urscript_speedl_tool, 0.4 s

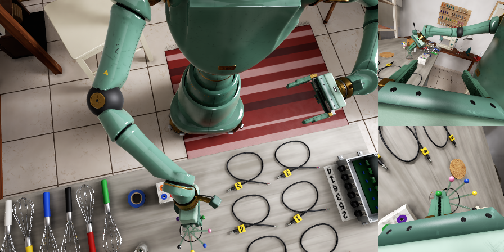R 46 847 -83, 29 80 -52, -7 -53 -85, 3. L 351 727 268, -95 7 -31, -32 -3 95, 110. Camera 956, 2 97 26, 100 -2 0

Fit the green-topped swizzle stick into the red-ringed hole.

speedl(in_tool([0.035, 0.016, -0.048, 0.09, 0.05, 0.07]), a=5) # right
rq_move(254) # right
speedl(in_tool([0.000, 0.000, 0.000, 0.00, 0.00, 0.00]), a=5) # left
rq_move(0) # left
